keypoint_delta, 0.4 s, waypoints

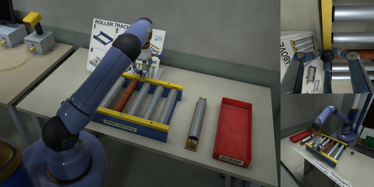R 27 722 1010, 0 100 0, -77 0 -63, 29, tips 0 -23 146, 20 11 147, -19 12 146. Base. Camera 841, 1 65 76, 100 -2 0

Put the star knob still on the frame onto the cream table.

R499500501487500492514500506t500514494i480490490m518488490 B500501500
